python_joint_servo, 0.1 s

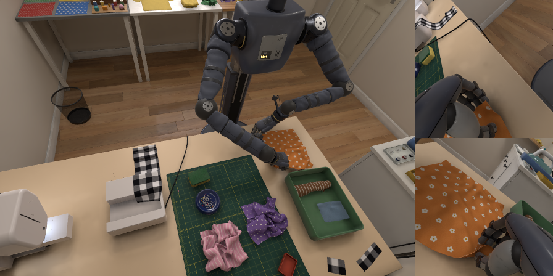R joints 57 29 -86 74 105 -44 -61, 510 -33 780, -4 10 -99, 4 99 10, 15, tips 16 36 122, 21 67 124, 4 67 124, -13 65 122, -27 67 109. L joints 51 28 -95 112 52 -52 -5, 308 -24 781, 1 11 -99, 5 99 11, 34, tips 15 -22 124, 21 -72 125, 4 -72 125, -12 -72 122, -27 -74 110. Torso joints 729. Base. Camera 874 -573 1677, -54 23 -81, 28 96 8
right.servo_j([0.999, 0.499, -1.496, 1.300, 1.834, -0.775, -1.064])
right.gripper.move(0.015)
right.move_thumb(0.016, 0.036, 0.122)
right.move_index(0.021, 0.067, 0.124)
right.move_middle(0.004, 0.067, 0.124)
right.move_ring(-0.013, 0.065, 0.122)
right.move_little(-0.027, 0.067, 0.109)
left.servo_j([0.895, 0.492, -1.665, 1.959, 0.902, -0.900, -0.093])
left.gripper.move(0.034)
left.move_thumb(0.015, -0.022, 0.124)
left.move_index(0.021, -0.072, 0.125)
left.move_middle(0.004, -0.072, 0.125)
left.move_ring(-0.012, -0.072, 0.122)
left.move_little(-0.027, -0.074, 0.110)
torso.move(0.729)
base.move(0.000, 0.000, 0.000)

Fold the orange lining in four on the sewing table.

right.servo_j([1.039, 0.518, -1.521, 1.341, 1.845, -0.772, -1.030])
right.gripper.move(0.020)
right.move_thumb(0.015, 0.032, 0.123)
right.move_index(0.021, 0.067, 0.125)
right.move_ring(-0.013, 0.064, 0.122)
right.move_little(-0.027, 0.065, 0.109)
left.servo_j([0.918, 0.501, -1.651, 2.000, 0.918, -0.932, -0.073])
left.move_index(0.021, -0.071, 0.125)
left.move_ring(-0.012, -0.071, 0.121)
left.move_little(-0.028, -0.073, 0.109)
base.move(0.000, 0.000, 0.001)
